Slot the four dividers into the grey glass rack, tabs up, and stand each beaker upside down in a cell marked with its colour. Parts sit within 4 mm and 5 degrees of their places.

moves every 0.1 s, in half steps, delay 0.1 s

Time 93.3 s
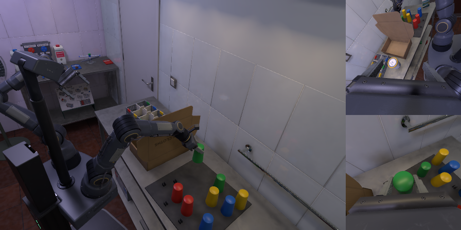C534 R553710478569571514520500402053e461636420 L379655524574566484449540424110e281653491

R499386535500488500500
R498386537500486500500
R500392539500486500500
R501392544500488500500
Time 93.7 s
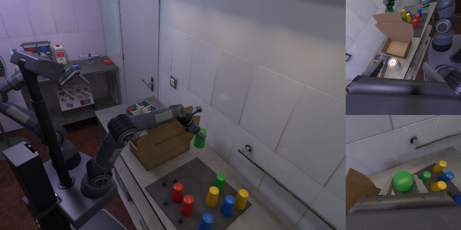C534 R553687485567571520528500404053e458635418 L379655524574566484449540424110e281653491

R500392548501488498500
R500394548501488498500
R501392550501488498500
R501396550500488500500
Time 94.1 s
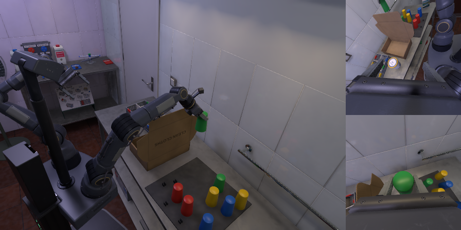C534 R553665494566571526537500407053e462636423 L379655524574566484449540424110e281653491

R502404548500490500500
R500422537501494498500
R500444525501496498500
R499468512
